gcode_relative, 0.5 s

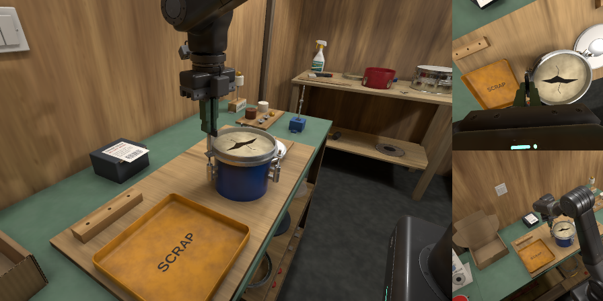R 574 9 1015, 0 0 -100, -21 -98 0, 7. Base. Camera 269 395 1230, 48 -72 -49, -82 -57 2

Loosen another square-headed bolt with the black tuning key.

G91 G1 X0.3 Y0.2 Z7.8 A-0.1 B-0.1 C-28.7 S0.2
